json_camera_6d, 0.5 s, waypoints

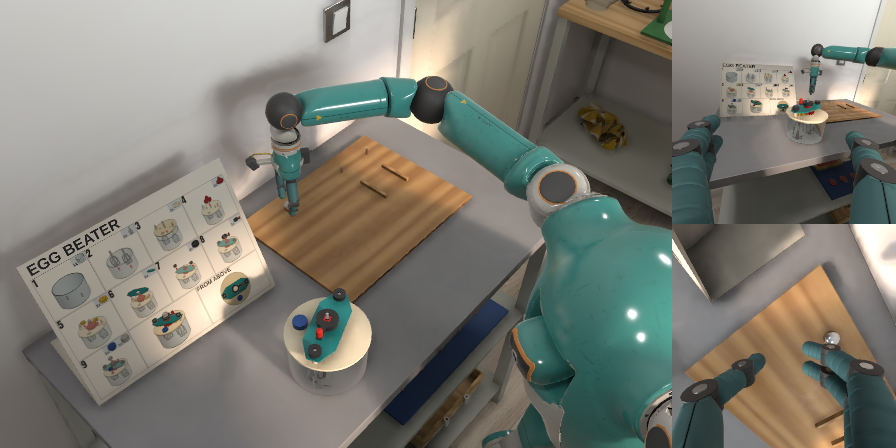R -99 -50 1509, 0 70 71, -24 -69 68, 38, tips 0 -28 146, 12 27 147, -12 27 147. L 64 369 994, -49 -58 66, 87 -35 34, 126, tips 0 75 145, 12 -74 147, -12 -74 147. Base. Camera 1170, 0 -70 -72
{"right": {"position": [-0.099, -0.050, 1.509], "rotation": [-0.970, 0.171, -0.171, -0.241, -0.692, 0.680], "gripper": 0.038, "thumb": [0.000, -0.028, 0.146], "index": [0.012, 0.027, 0.147], "middle": [-0.012, 0.027, 0.147]}, "left": {"position": [0.064, 0.369, 0.994], "rotation": [-0.033, -0.738, -0.674, 0.873, -0.350, 0.340], "gripper": 0.126, "thumb": [0.000, 0.075, 0.145], "index": [0.012, -0.074, 0.147], "middle": [-0.012, -0.074, 0.147]}, "base": [0.000, 0.000, 0.000]}

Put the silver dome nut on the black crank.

{"right": {"position": [-0.108, -0.069, 1.613], "rotation": [-0.943, 0.237, -0.232, -0.332, -0.676, 0.658], "gripper": 0.038, "thumb": [0.000, -0.028, 0.146], "index": [0.012, 0.027, 0.147], "middle": [-0.012, 0.027, 0.147]}, "left": {"position": [0.064, 0.369, 0.993], "rotation": [-0.033, -0.738, -0.674, 0.873, -0.350, 0.341], "gripper": 0.126, "thumb": [0.000, 0.075, 0.145], "index": [0.012, -0.074, 0.147], "middle": [-0.012, -0.074, 0.147]}, "base": [0.000, 0.000, 0.000]}
